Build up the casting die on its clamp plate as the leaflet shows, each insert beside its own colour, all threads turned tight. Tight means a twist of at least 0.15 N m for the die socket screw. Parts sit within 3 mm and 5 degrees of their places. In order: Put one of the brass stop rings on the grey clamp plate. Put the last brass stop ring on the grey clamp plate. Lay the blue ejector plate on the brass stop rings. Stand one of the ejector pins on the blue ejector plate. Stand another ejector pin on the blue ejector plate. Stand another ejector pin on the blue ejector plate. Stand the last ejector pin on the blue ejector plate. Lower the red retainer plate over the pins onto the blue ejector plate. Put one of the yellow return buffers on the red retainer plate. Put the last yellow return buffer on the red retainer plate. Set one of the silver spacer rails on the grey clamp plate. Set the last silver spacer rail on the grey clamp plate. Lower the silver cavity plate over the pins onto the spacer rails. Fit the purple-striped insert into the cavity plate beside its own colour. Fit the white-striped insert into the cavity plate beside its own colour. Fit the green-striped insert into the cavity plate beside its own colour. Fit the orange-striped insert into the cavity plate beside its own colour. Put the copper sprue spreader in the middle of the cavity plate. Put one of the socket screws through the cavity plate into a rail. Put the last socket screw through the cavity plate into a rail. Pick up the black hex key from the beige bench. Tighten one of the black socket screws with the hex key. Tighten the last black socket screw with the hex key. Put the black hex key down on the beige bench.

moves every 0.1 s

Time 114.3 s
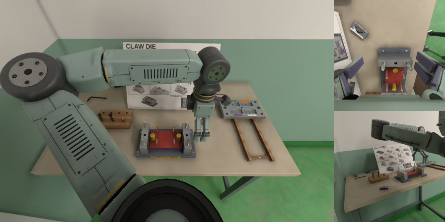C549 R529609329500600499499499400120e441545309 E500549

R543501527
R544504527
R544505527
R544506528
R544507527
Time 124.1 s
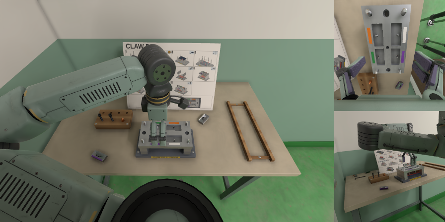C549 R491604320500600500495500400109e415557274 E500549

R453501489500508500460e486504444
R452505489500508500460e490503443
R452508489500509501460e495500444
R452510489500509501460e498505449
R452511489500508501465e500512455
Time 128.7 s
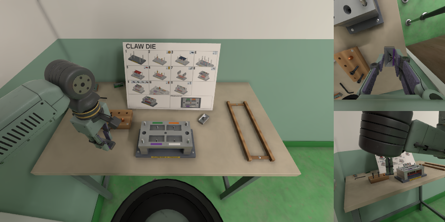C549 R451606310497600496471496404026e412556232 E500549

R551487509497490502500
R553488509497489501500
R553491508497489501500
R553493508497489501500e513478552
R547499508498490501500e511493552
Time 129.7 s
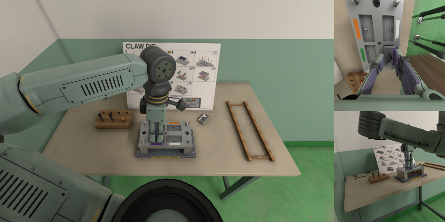C549 R490606317495599487500487401026e419545274 E500549

hold
hold
hold
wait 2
R500501500
R500503500501500500500
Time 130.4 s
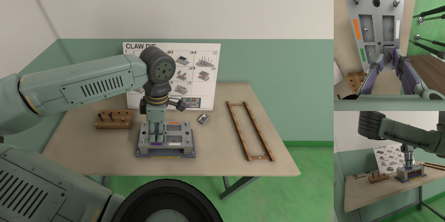C549 R490606317495599487499487401026e419546274 E500549

R500503500
R500502501
R502502502
R503501502
R502501501
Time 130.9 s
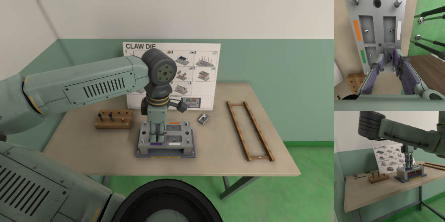C549 R491608317494599487499487401026e419546275 E500549

R501501501501500500500
R500502500504500499500
R500503500506500497500
R499504499507500496500
R499504499507500497500
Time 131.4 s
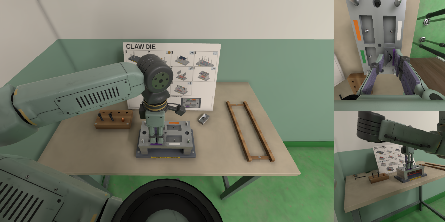C549 R491609317498600496499496400026e416548271 E500549

R499503499505500498500
R500502499503500499500
R500502500
R500501500
hold
hold
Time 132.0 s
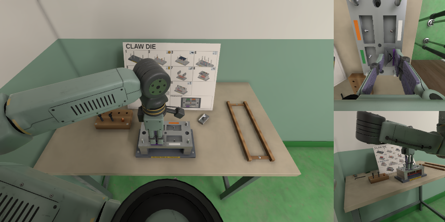C549 R491610316500600500499500400026e415550267 E500549

R500501500500500500510
R500501500500500500508
hold
hold
hold
hold
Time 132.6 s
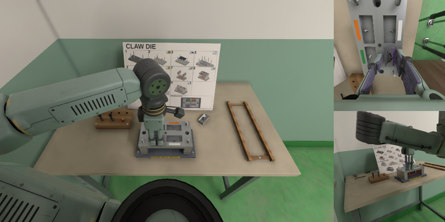C549 R491610316500600500499500400034e415550267 E500549

R503491502500504500504
R508481505500510500500
R516480512500521500500
R525486518500531500500
R529492521500537500500
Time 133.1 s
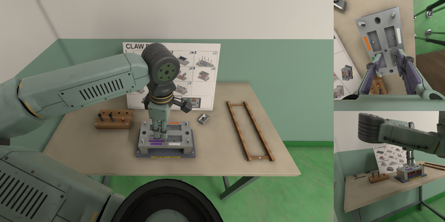C549 R497603321500600500470500405038e418549278 E500549

R532495522500540500500
R532498522500541500500
R532501522500541500500
R531502522501540500500
R532502522501540499500
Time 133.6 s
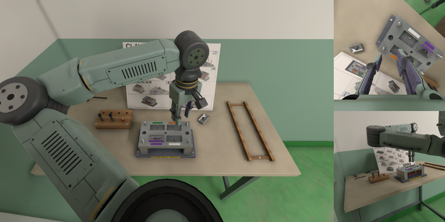C549 R515602333500600500412499453038e431555303 E500549

R532502522501540499500
R532503523500541500500e529498528
R532505522500541500500e529491523
R531505522501540500500e529500523
R530507522501539499500e529509523
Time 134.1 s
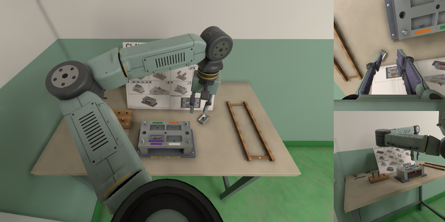C549 R533604346499600499404500528038e448556319 E500549

R528511520501536499500
R522516515501528499500
R514520510501518500500
R506525505501509500500
R502528501
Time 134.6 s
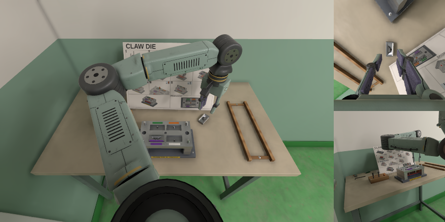C549 R543613353500600500426500567038e457563326 E500549

R500526500
R499521500
R499512500
R500504500
hold
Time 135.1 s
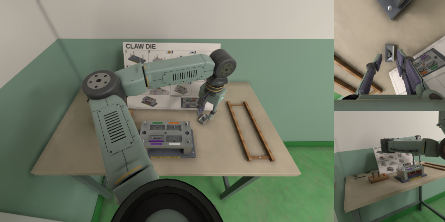C549 R543623353500600500426500567038e456567326 E500549

hold
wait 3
R499506500
R498512500499501500500
R499513500
R500511500
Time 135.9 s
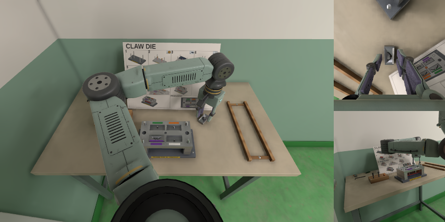C549 R542626353500600499426500568038e456569326 E500549

hold
hold
R500500500
hold
R500500500500500500480
hold
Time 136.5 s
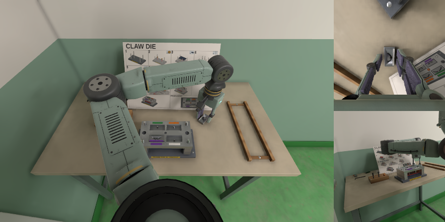C549 R542628353500600500426500568035e456570326 E500549

hold
hold
hold
hold
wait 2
R500490500
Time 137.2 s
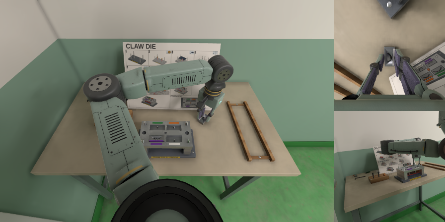C549 R542628353500600500426500568026e456570326 E500549

R500477500
R500464500
R499457499500498500500
R495462496500492500500
R490470491501483500500
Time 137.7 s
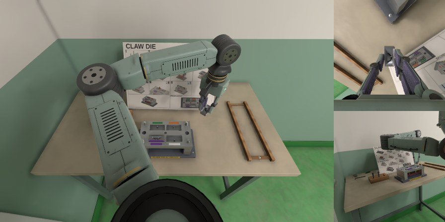C549 R541610352500600500423500563026e456561325 E500549

R485479485501473501500
R481484481501465502500
R479489480501462502500
R478493479501460502500
R478495478500459502500
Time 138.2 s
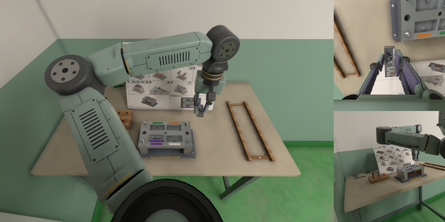C549 R531602342497600502400497505026e447551316 E500549

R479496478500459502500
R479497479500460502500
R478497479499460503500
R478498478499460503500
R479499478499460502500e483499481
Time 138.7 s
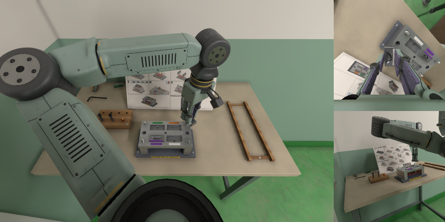C549 R519600330492600498425493435026e438541304 E500549

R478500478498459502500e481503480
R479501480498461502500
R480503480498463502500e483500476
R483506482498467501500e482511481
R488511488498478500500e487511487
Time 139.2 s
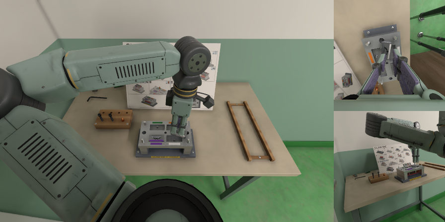C549 R508602319494599490487489401018e428543292 E500549

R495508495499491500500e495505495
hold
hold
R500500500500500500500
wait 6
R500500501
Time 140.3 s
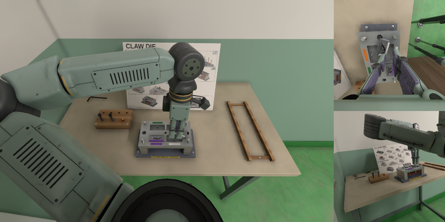C549 R507604317495599488495488401018e426545290 E500549

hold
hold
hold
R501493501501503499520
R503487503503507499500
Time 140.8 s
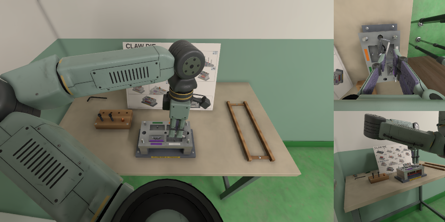C549 R507602318495599490492489401020e426545290 E500549

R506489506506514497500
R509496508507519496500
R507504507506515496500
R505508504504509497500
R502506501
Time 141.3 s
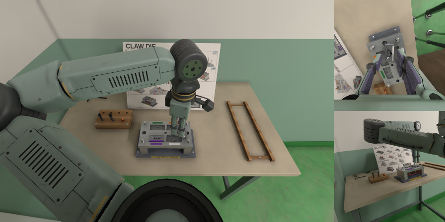C549 R511602321500600500468500405038e425549292 E500549

R500502500500502500500
R500500500
hold
hold
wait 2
R500507500
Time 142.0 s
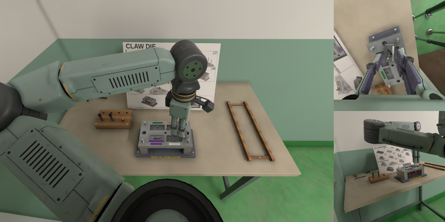C549 R511602321500600500467500405038e425550292 E500549

R500513500
R500513500
R501510499
hold
R500501500
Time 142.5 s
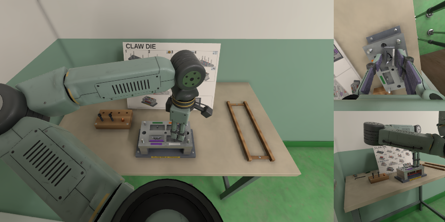C549 R511608321500600500467500405038e425552293 E500549

hold
hold
R500500500500500500480
hold
hold
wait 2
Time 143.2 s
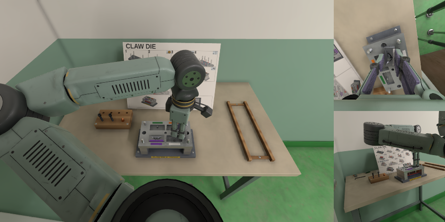C549 R511608321500600500467500405026e425552293 E500549

hold
hold
hold
R498493499499496501500
R496487497498492502500
R492489493495485504500
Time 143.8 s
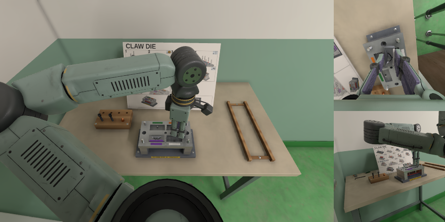C549 R510605320498600498473498404026e425549292 E500549

R490496490492479505500
R491503492493482504500
R494506495496489502500
R498505497498495501500
hold
